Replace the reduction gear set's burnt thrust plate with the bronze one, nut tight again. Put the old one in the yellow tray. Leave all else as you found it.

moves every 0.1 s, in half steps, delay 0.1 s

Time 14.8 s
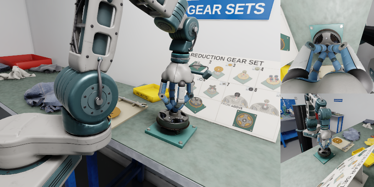C520 R536564393500600500401500488013t500484656i515500657m500515657r484500657e485470351

Ri483501490r518501490
Rt500510495i487501493m500482490r513501493
Rt500503498i496500498m500494497r505500498
R500498500500502500500t500499500i501500500m500501500r499500500
Rt500497500i503500500m500503500r497500500
R501500498500510500500t500497500i504500500m500503500r496500500
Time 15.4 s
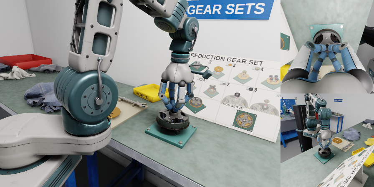C520 R536564393500600500401500488015t500482657i517500657m500516658r483500657e485470351

R500500500500546500500e500500496
R500500500500586500500t500499500i502500500
R500500500500608500500i502500500m500503500r498500500
R500500500500612500500t500499500
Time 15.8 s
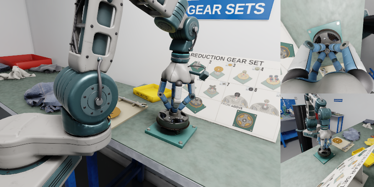C520 R536564392500600500402500520021t500479657i520500657m500519658r480500657e485470351

R500500500500612500500t500499501
R500500500500610500500t500498501i501500501
R500500500500610500500m500501500
R500500500500612500500r499500500
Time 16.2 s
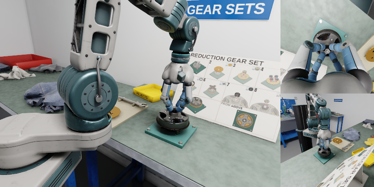C520 R536564392500600500448500585025t500478657i521500657m500522658r479500657e483469353

R500500500500612500500
R500500500500610500500
R499500502500610500500
R500500500500612500500
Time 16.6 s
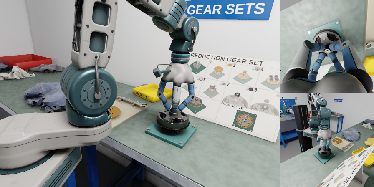C520 R536564392500600500526500596026t500478658i522500658m500522658r478500657e481469357

R500500500500612500500e495500511
R500500500500610500500
R498500499500610500500
R497500501500612500500
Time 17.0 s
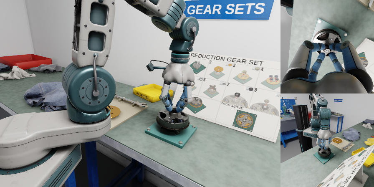C520 R536564392500600500588500547026t500478658i522500658m500522658r478500657e479469359

R500500500500612500500
R501500498500610500500
R500500500500610500500
R499500502500612500500
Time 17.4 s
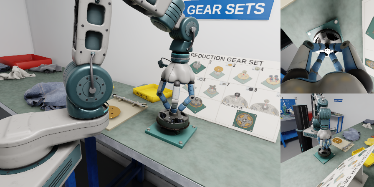C520 R536564392500600500595500468026t500478658i522500658m500522658r478500657e477469364

R500500500500612500500
R500500500500610500500
R500500500501610498500
R500500500501612498500e493500510
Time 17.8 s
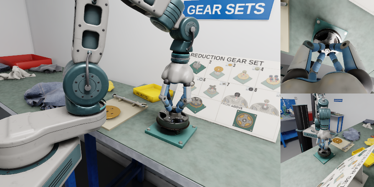C520 R536564392499600500542500409026t500478658i522500658m500522658r478500657e475469368

R500500500500612500500
R501500498500604500500t500505500i494500500m500495500r504500501
R499500502500566500500
R499500502500526500500t500505500i494500500m500495500r505500500
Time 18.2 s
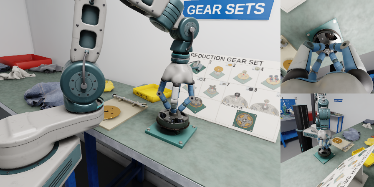C520 R536564392500600500464500407025t500478658i521500658m500522658r478500657e474469371

R501500498500506500500t500505500m500495500r506500500
R501500498500502500500t500501500i499500500m500499500r506500500
Rt500503498i496500498m500497498r503500498
R500500500500494500500t500506496i489500495m500491495r507500495
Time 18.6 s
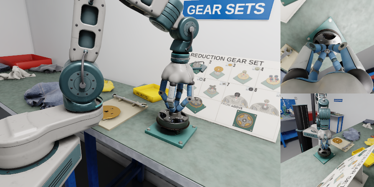C520 R536564393500600500452500412017t500482659i517500659m500518658r483500658e474469371

R500500500500456500500t500510494i484500491m500485492r512500492
R498500499500414500500t500508497i488500494m500489495r510500495
R498500499500392500500t500508497i488500494m500489495
R500498500500386500500t500509496i486500493m500487494r511500495
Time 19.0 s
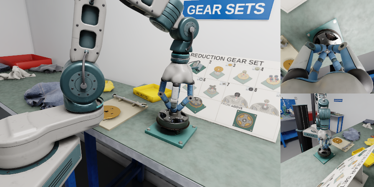C520 R536564393500600500482500402014t500483657i516500658m500517657r484500657e474469370

R500498500500386500500t500510495i485500492m500486493r513500494
R498500499500386500500i484500492m500485492r514500493e509500475
R498500499500388500500
R500498500500388500500r513500493
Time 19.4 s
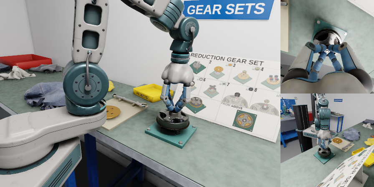C520 R536564393500600500560500420014t500484657i516500658m500516657r484500657e476469366

R500500500500388500500
R500498500500386500500
R498498499500386500500
R500500500500388500500
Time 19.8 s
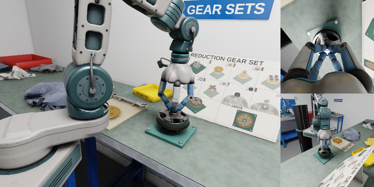C520 R536564393500600500599500490014t500484657i516500658m500516657r484500657e478469363

R500500500500388500500
R500498500500388500500
R500498500500386500500
R500498500498386499500
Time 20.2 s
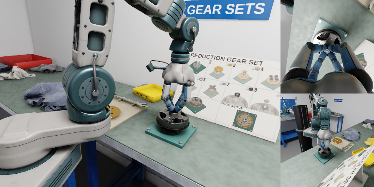C520 R536564393500600500575500566014t500484657i516500658m500516657r484500657e480469359

R500498500498388499500e513500480
R500498500500388500500
R500498500500386500500
R500500500500388500500
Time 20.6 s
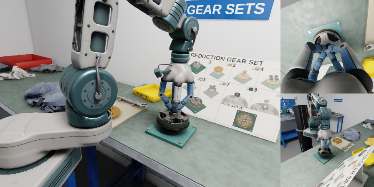C520 R536564393500600500502500600014t500484657i516500658m500516657r484500657e482469355

R500498500500388500500
R500498500500386500500
R500500500500386500500
R498498499500388500500
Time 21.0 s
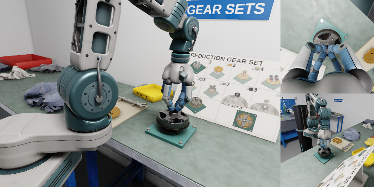C520 R536564393500600500428500569014t500484657i515500658m500516657r484500657e484469353

R500498500500388500500
R500500500500394500500
R498498499500432500500
hold
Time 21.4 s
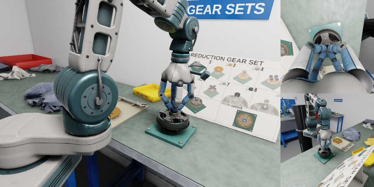C520 R536564393500600500400500495014t500484657i515500658m500516657r484500657e485470351

hold
Rt500508496i486500493m501488494r511500494
Rt500509496i485500492m501486493r513500494
Rt500505498i492500496m501493497r507500497
R500500500t500501500i500500501m500499500r501500500
R500500500500502500500t500498500i502500500m500502500r498500500
Rt500496500i504500500m500504500r496500500
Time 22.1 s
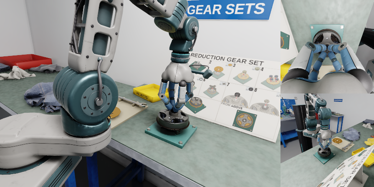C520 R536564393500600500401500485015t500483658i516500658m500517657r484500657e485470350

R500500500500526500500t500496499i504500499m500504499r496500499
R500500500500570500500
R500500500500600500500t500498500i504500500m500502500r498500500
R500500500500610500500r498500501
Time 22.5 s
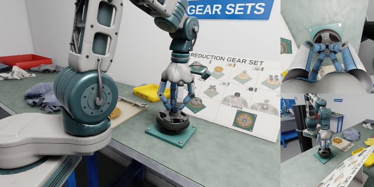C520 R536564392500600500400500508023t500479657i520500658m500521657r480500657e485470351

R500500500500612500500i502500500
R500500500500612500500m500501500e493498506
R500500500500612500500r499500500
R500498500500612500500
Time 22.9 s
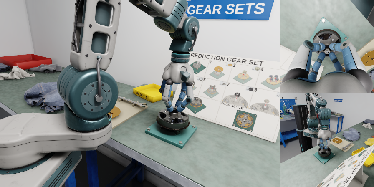C520 R536564393500600500437500578025t500478657i523500658m500522657r478500658e483469353

R499500502500612500500
R500500500500612500500
R501500498500612500500
R500500500500610500500
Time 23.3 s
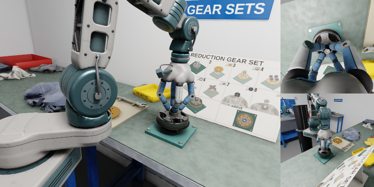C520 R536564392500600500515500599026t500478657i523500658m500522657r477500658e481469356

R499500502500610500500
R500500500500612500500
R500500500500612500500e494500513
R500500500500612500500
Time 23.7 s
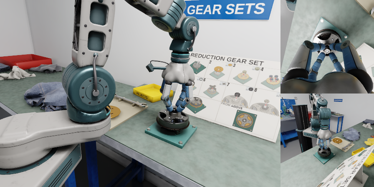C520 R536564392500600500582500557026t500478657i523500658m500522657r477500658e479469360

R500500500500612500500
R498500499500612500500
R498500499500612500500
R500500500500610500500
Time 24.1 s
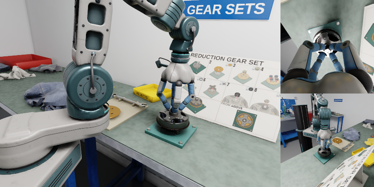C520 R536564393500600500598500479026t500478657i523500658m500522657r477500658e477469363

R500500500500610500500
R500500500500612500500
R500498500500612500500
R500498500500612500500e494500513
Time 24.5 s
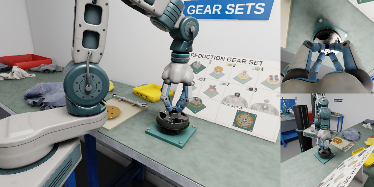C520 R536564392500600500552500414026t500478657i523500658m500522657r477500658e476469367

R500500500500612500500
R500500500500612500500
R499500502500586500500t500505500i495500500m500496500r505500500
R499500502498544499500
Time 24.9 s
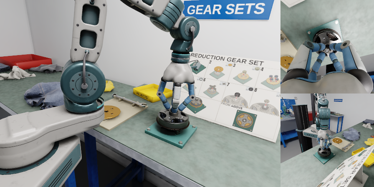C520 R536564392499600500472500404026t500478657i523500658m500522657r477500658e474469371

R501500498498514499500t500505500i495500500m500496500r505500500
Rt500501500i494500500m500496500r505500500
R500500500500502500500t500500499i494500500m500496500r505500500
Ri497500500m500495501r505500500
